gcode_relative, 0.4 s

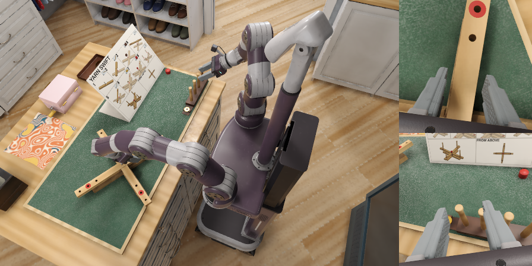R 343 -318 216, 77 29 -57, 35 -94 -1, 46. L 495 138 76, -22 -39 -89, -87 50 -1, 48. Base. Camera -36 528 1214, 22 -46 -86, -92 -39 -3

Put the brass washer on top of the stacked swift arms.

T2 G91 G1 X-19.0 Y-64.6 Z28.6 A-4.7 B1.4 C5.0 S36.5
